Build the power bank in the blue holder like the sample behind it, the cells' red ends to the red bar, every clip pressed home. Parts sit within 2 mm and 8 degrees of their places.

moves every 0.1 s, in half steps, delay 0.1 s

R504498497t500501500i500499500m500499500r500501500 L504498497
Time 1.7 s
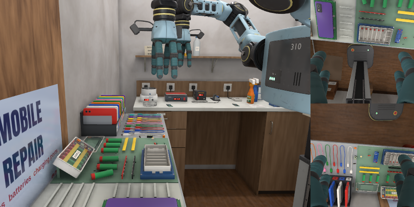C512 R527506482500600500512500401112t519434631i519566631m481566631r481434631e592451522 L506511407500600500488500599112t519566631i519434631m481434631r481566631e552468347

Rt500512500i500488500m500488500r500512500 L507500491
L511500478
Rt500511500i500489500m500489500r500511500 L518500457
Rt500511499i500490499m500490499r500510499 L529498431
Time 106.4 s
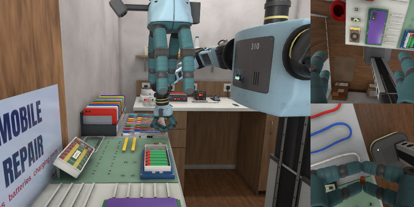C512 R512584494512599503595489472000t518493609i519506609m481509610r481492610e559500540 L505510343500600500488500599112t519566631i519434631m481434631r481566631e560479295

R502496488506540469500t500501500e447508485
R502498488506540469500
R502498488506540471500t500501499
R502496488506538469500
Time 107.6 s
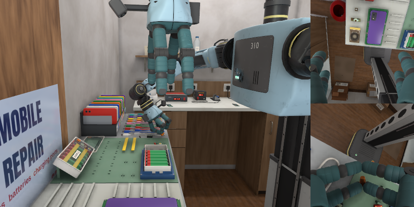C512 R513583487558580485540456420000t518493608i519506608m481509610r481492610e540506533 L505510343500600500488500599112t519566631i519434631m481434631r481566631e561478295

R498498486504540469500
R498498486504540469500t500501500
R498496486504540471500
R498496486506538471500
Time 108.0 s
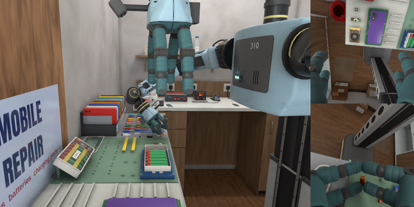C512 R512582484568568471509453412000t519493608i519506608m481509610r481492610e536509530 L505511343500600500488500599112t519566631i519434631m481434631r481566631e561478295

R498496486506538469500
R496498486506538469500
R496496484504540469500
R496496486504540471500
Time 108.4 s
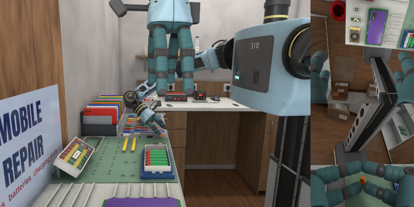C512 R512581482571558460485456411000t519493609i519506608m481509610r481492610e535510528 L505510343500600500488500599112t519566631i519434631m481434631r481566631e561478295

R496496486504540471500e491506493
R494498487506540471500e491506493
R494498487506540469500e495508495
R494498487506540469500
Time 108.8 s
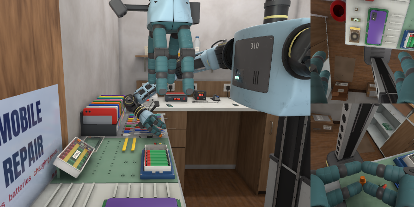C512 R510581479569547445458464417000t519493609i519506608m481509610r481492610e534512527 L505510343500600500488500599112t519566631i519434631m481434631r481566631e561478295

R494498487504540469500
R494498487504540471500t500502499i500498499
R494498487506540471500
R492498487506540471500
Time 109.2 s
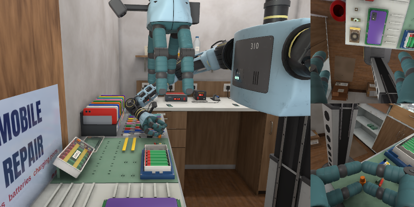C512 R509580477562537431435475428000t519493609i519506608m481509610r481492610e535513527 L505510343500600500488500599112t519566631i519434631m481434631r481566631e560478295

R492498489506538469500t500501500
R492498489504538471500
R495500491504534473500
R495500491503530477500t500501499
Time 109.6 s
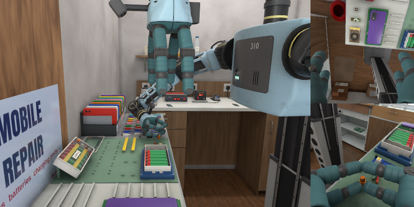C512 R507580474550529418416492446000t519493609i519506609m481509610r481492610e537514529 L505511343500600500488500599112t519566631i519434631m481434631r481566631e560478295

R497498492501524482500
hold
R500498498501508496500
hold
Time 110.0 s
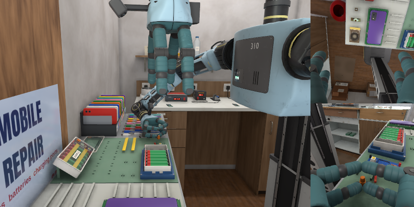C512 R506580473543526414411499455000t519493609i519506609m481509610r481492610e539515530 L505510343500600500488500599112t519566631i519434631m481434631r481566631e560478295

hold
R502500500500500500500
hold
hold
R502506500
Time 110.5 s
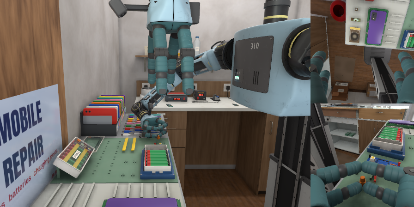C512 R506580473543526413410500456000t519493609i519506609m481509610r481492610e539515530 L505510343500600500488500599112t519566631i519434631m481434631r481566631e560478295

R504512499
R504516497
R504514497t500500499
Ri500499499
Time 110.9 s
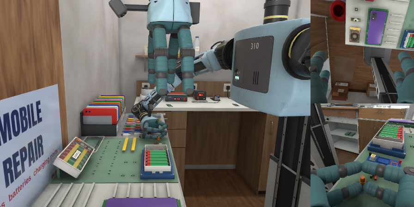C512 R506582473543526413410500456000t519493609i519506609m481509610r481492610e538516529 L505510343500600500488500599112t519566631i519434631m481434631r481566631e560478295

R502504500
Rt500499500i500501499m500499498r500501498
Rt500495500i500506500m500503499r500496499
Rt500492501i500509501m500506500r500493500
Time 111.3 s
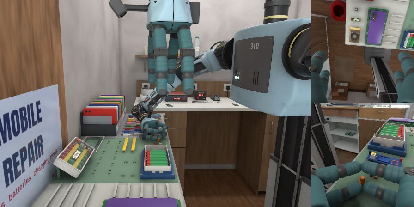C512 R506583473543526413410500456000t519492608i519507608m481509609r481492609e538516529 L505510343500600500488500599112t519566631i519434631m481434631r481566631e560478295

Ri500508501r500493500
Rt500497500
Rt500499500i500502500m500502500
hold
hold
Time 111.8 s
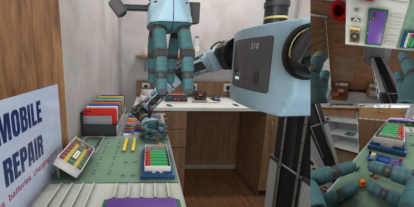C512 R506583473543526413410500456014t519485609i519515609m481515609r481485609e538516529 L505510343500600500488500599112t519566631i519434631m481434631r481566631e560478295

hold
R502486500t500498500i500502500m500502500r500498500
R502474500500498502500
R504466499503490510500
R506466499506478517500
R506474499508470525500
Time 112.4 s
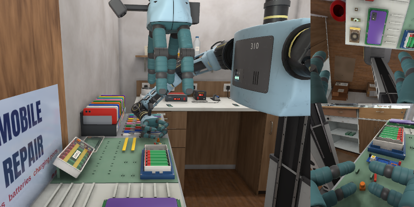C512 R506580473544527414411499454017t519483609i519517609m481516609r481483609e539514530 L505510343500600500488500599112t519566631i519434631m481434631r481566631e560478295

R506486497508464527500
R506494497510464529500
R508498499510462529500
R508498501510462531500
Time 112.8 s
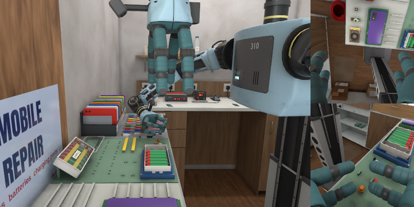C512 R507577473554538425422489439018t519483609i519517609m481517609r481483609e538512530 L505511343500600500488500599112t519566631i519434631m481434631r481566631e560478295

R508498501510462531500
R506500499510462531500
R506500499510464529500
R506500501510464529500
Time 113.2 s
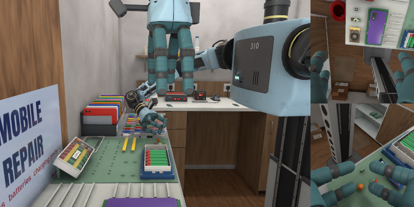C512 R508578474561554442442480421018t519483609i519517609m481517609r481483609e536509530 L505510343500600500488500599112t519566631i519434631m481434631r481566631e560478295

R506500501510464531500
R506500501510462531500
R508500501508462531500
R506500501508462529500
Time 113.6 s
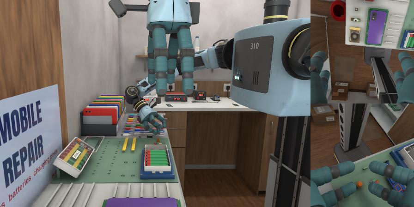C512 R509578475561566456461477411018t519483609i519517609m481517609r481483609e536507530 L505511343500600500488500599112t519566631i519434631m481434631r481566631e560478295

R506502503510464529500
R505502503510464531500
R505502503510464531500
R505500503510462531500
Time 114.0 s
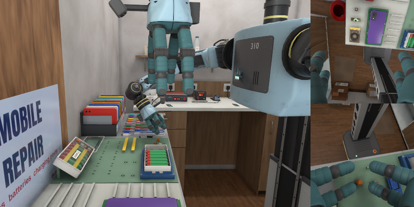C512 R509579475555579475487478403018t519483609i519517609m481517609r481483609e537505531 L505511343500600500488500599112t519566631i519434631m481434631r481566631e560478295

R505500503510462531500
R505500503510462529500
R505502503510464529500e500486502
R503502504510464529500
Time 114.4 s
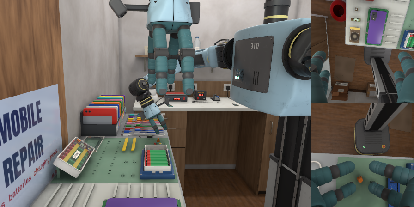C512 R510579476546588489509483402018t519483609i519517609m481517609r481483609e537504531 L505511343500600500488500599112t519566631i519434631m481434631r481566631e560478295

R503502504508464531500
R503502504508464529500
R503500504508466529500
R502500502507472523500
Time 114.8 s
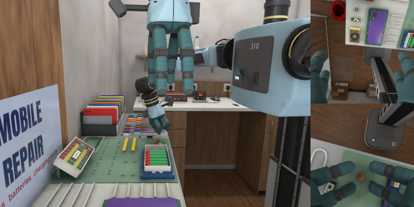C512 R509580477531595502532492405018t519483609i519517609m481517609r481483609e538502532 L505511343500600500488500599112t519566631i519434631m481434631r481566631e560479295

R502500502506478517500
hold
hold
R502500500500498502500
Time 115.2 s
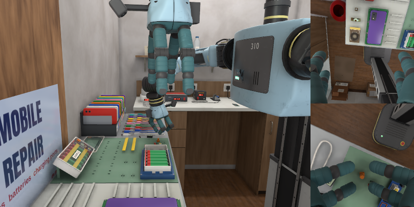C512 R509580478519598510545500411018t519483609i519517609m481517609r481483609e539502533 L505510343500600500488500599112t519566631i519434631m481434631r481566631e560479295

hold
hold
hold
R502512502t500501499i500498499m500498499r500502499
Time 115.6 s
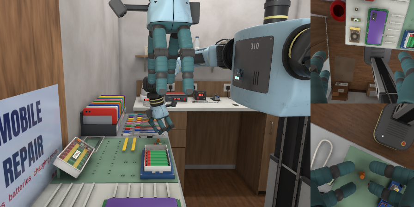C512 R509580478519598510546500411018t519483609i519517609m481517609r481483609e540502533 L505511343500600500488500599112t519566631i519434631m481434631r481566631e560479295

R502524502t500503499i500496498m500495498r500504498
R502534502t500501500i500499500m500498499r500501500
R502532500t500502499i500497498m500497498r500503498
R502522500t500500501i500500501m500499500r500500501
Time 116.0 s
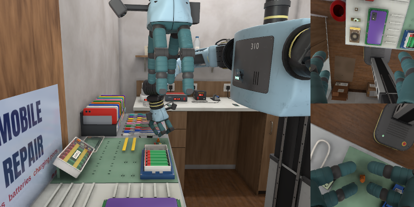C512 R509584478519598510546500411014t518485608i519515608m481514608r481485608e539503532 L505511343500600500488500599112t519566631i519434631m481434631r481566631e560479295

Rt500502499i500497499m500497499r500503499
Rt500500501i500500501m500500501r500500501
Rt500502499i500497499m500497499r500503499
Rt500504501i500496501m500496501r500504501
Rm500496501
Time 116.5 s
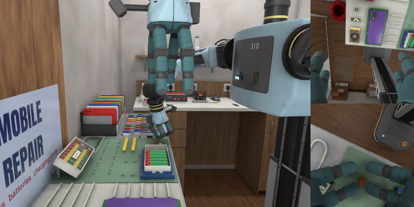C512 R509586478519598510546500411011t518486608i519513608m481512608r481487608e538504532 L505511343500600500488500599112t519566631i519434631m481434631r481566631e560479295

Rt500504501i500496501m500496501r500504501
Rt500505500i500496501m500496501r500504501
Rt500505500i500495500m500496500r500504500
Rt500505500m500497500r500504500
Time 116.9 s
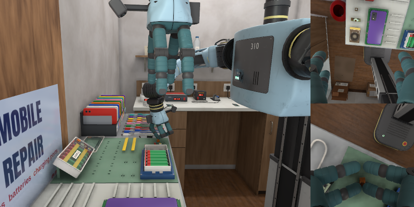C512 R509586478519598510546500411001t518491609i519508609m481507609r481492609e538504532 L505511343500600500488500599112t519566631i519434631m481434631r481566631e560479295

Rt500500499i500499498m500498498r500502498
Ri500499498
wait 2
Rt500502499i500497498m500496497r500504497
Rt500503497i500495496m500494495r500506495
Rt500503498
R502492500500498500500t500499500i500500499m500498499r500502499
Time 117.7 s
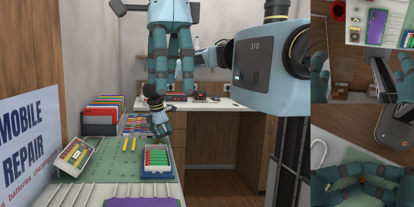C512 R509586478519598510546500411000t518493608i519506607m481507609r481492609e538504532 L505511343500600500488500599112t519566631i519434631m481434631r481566631e560479295

R500480500t500500501i500500501
R498470498500488500500i500500501
R496466499500476500500i500499500
R495472497500462500500i500499499
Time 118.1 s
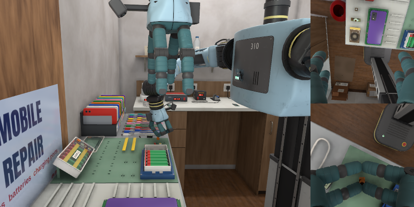C512 R509583478518598511551500414000t519493609i519506609m481507609r481492609e539503532 L505511343500600500488500599112t519566631i519434631m481434631r481566631e560479295

R493480495500456500500
R491490493500452500500
R489494493500452500500
R489498493500452500500
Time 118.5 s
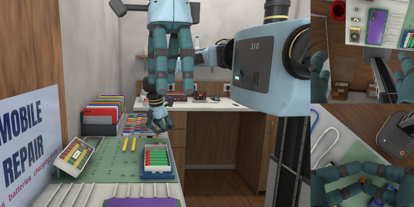C512 R507580477515598514569500428000t518493609i519506608m481507609r481492609e538503531 L505511343500600500488500599112t519566631i519434631m481434631r481566631e560479295

R489498493500452502500
R489498493500452502500
R491498493500452500500
R489498491500452500500e484494490
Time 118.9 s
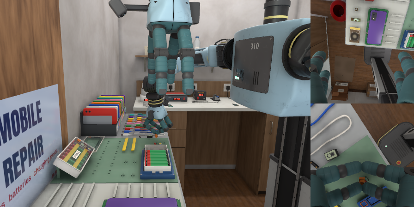C512 R505580476510598518586500449000t518493609i519506608m481507609r481492609e535503530 L505511343500600500488500599112t519566631i519434631m481434631r481566631e560479295

R489500491500452500500e484492490
R489498491500452502500
R489498491500452502500
R488498489500452500500
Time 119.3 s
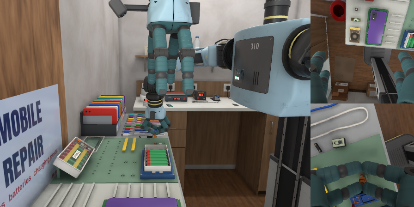C512 R502580475504598520598500478000t518493609i519506608m481507609r481492609e533502528 L505511343500600500488500599112t519566631i519434631m481434631r481566631e560479295

R488498489500452500500
R488498489500452500500
R488498489500452500500
R488500489500452500500
